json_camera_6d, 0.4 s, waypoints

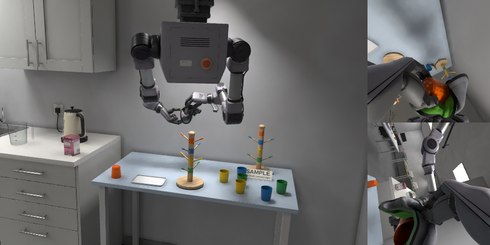R 21 -100 2048, -70 44 56, -71 -45 -54, 1, tips 18 34 125, 21 51 126, 5 47 126, -12 43 55, -28 40 51. L -9 -49 2089, 98 -14 -16, -15 -98 -9, 42, tips 15 -17 125, 23 -74 126, 5 -74 126, -12 -43 56, -28 -40 51. Base. Camera 1568, 3 -98 -22
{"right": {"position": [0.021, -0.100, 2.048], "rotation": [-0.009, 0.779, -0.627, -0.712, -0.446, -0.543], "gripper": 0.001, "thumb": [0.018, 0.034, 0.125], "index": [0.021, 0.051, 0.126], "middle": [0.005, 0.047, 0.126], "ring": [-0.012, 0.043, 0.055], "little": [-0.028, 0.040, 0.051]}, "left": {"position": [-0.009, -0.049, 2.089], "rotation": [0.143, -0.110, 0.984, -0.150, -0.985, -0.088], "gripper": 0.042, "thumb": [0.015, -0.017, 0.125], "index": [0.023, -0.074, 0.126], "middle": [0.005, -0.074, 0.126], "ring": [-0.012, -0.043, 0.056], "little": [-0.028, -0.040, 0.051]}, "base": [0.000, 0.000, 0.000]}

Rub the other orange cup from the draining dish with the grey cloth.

{"right": {"position": [0.021, -0.109, 2.087], "rotation": [-0.128, 0.217, -0.968, -0.670, -0.739, -0.077], "gripper": 0.000, "thumb": [0.017, 0.050, 0.120], "index": [0.020, 0.039, 0.122], "middle": [0.005, 0.042, 0.123], "ring": [-0.012, 0.042, 0.057], "little": [-0.028, 0.040, 0.051]}, "left": {"position": [-0.009, -0.049, 2.089], "rotation": [0.109, -0.344, 0.933, -0.184, -0.929, -0.321], "gripper": 0.028, "thumb": [0.018, -0.050, 0.116], "index": [0.022, -0.057, 0.122], "middle": [0.005, -0.058, 0.120], "ring": [-0.012, -0.042, 0.056], "little": [-0.028, -0.040, 0.051]}, "base": [0.000, 0.000, 0.000]}
